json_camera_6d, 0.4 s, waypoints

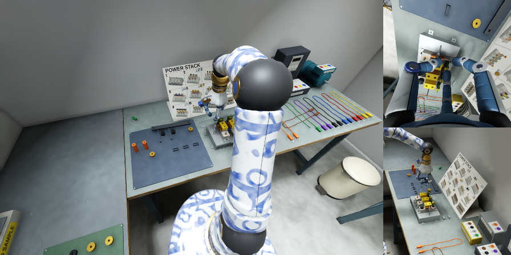R 110 -58 756, -1 66 75, -10 -75 65, 24, tips 0 -20 146, 18 10 146, -18 10 147. Base. Camera 690, 0 -65 -76
{"arm": {"position": [0.110, -0.058, 0.756], "rotation": [-0.995, 0.072, -0.071, -0.100, -0.752, 0.652], "gripper": 0.024, "thumb": [0.000, -0.020, 0.146], "index": [0.018, 0.010, 0.146], "middle": [-0.018, 0.010, 0.147]}, "base": [0.000, 0.000, 0.000]}

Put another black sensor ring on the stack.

{"arm": {"position": [-0.041, -0.043, 0.793], "rotation": [-0.997, -0.064, 0.036, 0.072, -0.752, 0.655], "gripper": 0.024, "thumb": [0.000, -0.020, 0.146], "index": [0.018, 0.010, 0.146], "middle": [-0.018, 0.010, 0.147]}, "base": [0.000, 0.000, 0.000]}
